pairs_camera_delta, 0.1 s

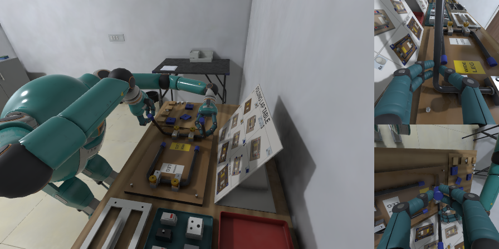R -149 -31 732, 15 38 91, 15 -92 36, 8, tips 0 -13 144, 12 12 145, -12 14 145. L 80 34 835, -18 89 -43, -97 -10 21, 7, tips 0 12 145, 12 -12 146, -12 -13 146. Base. Camera 563, -4 -83 -55

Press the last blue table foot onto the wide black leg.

R: position x=+1 y=+0 z=-3 rotation rx=-0.3 ry=+0.0 rz=+0.2 grip=-8 thumb thumb_x=+0 thumb_y=+21 thumb_z=-10 index index_x=+0 index_y=-16 index_z=-7 middle middle_x=+0 middle_y=-15 middle_z=-6 | L: position x=+1 y=+0 z=+1 rotation rx=-0.1 ry=-0.1 rz=+0.0 grip=-7 thumb thumb_x=+0 thumb_y=-22 thumb_z=-11 index index_x=+0 index_y=+17 index_z=-8 middle middle_x=+0 middle_y=+17 middle_z=-8 | base forward=+0 left=+0 turn_left=+0.0
